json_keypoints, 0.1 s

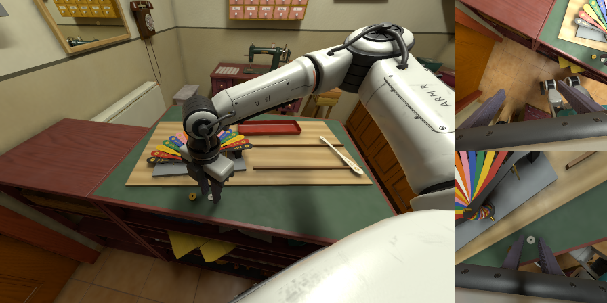R 387 -87 21, 0 0 -100, -88 -47 0, 34. L 382 308 291, 0 0 -100, 0 -100 0, 128. Base. Head -24 44. Camera 145 -33 430, 66 -29 -69, -41 -91 0
{"right": {"points": [387.4, -87.2, 141.1, 411.1, -74.5, 21.1, 363.7, -100.1, 21.2]}, "left": {"points": [381.7, 308.4, 410.5, 381.8, 234.4, 290.5, 381.7, 382.4, 290.5]}, "base": [0.0, 0.0, 0.000], "head": [-0.417, 0.768]}

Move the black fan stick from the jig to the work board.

{"right": {"points": [388.1, -87.6, 154.1, 405.4, -78.5, 34.2, 371.3, -96.9, 34.1]}, "left": {"points": [381.7, 308.4, 410.5, 381.7, 234.4, 290.5, 381.7, 382.4, 290.5]}, "base": [0.0, 0.1, 0.000], "head": [-0.415, 0.767]}
